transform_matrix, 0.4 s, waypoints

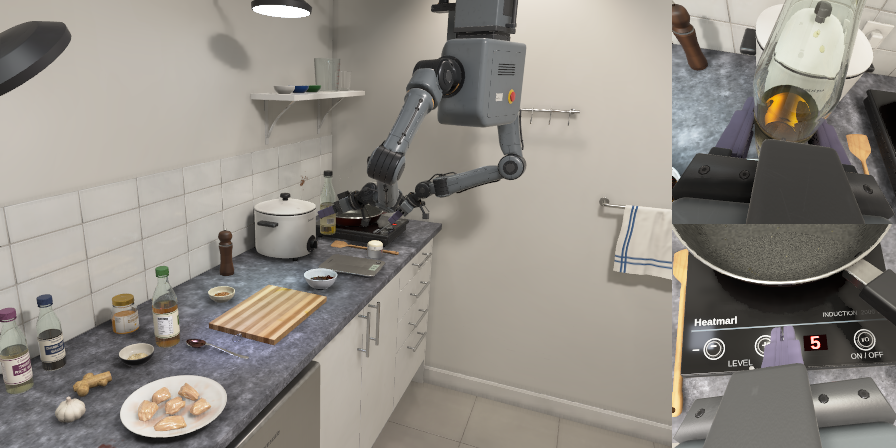R 423 -133 93, 66 16 -74, 34 -93 10, 2. L 426 302 212, 88 18 -43, 20 -98 0, 60. Base. Camera -827 1715 708, 62 -73 -28, -76 -65 1
right matrix: 0.672 0.342 0.657 0.423 0.319 -0.934 0.160 -0.133 0.668 0.102 -0.737 0.093; gripper: 0.002
left matrix: 0.423 0.199 0.884 0.426 0.084 -0.980 0.180 0.302 0.902 -0.002 -0.431 0.212; gripper: 0.060
base: 0.000 0.000 0.000

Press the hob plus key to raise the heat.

right matrix: 0.708 0.376 0.597 0.421 0.290 -0.927 0.240 -0.107 0.644 0.003 -0.765 0.081; gripper: 0.006
left matrix: 0.421 0.199 0.885 0.427 0.083 -0.980 0.180 0.302 0.903 -0.002 -0.429 0.213; gripper: 0.050
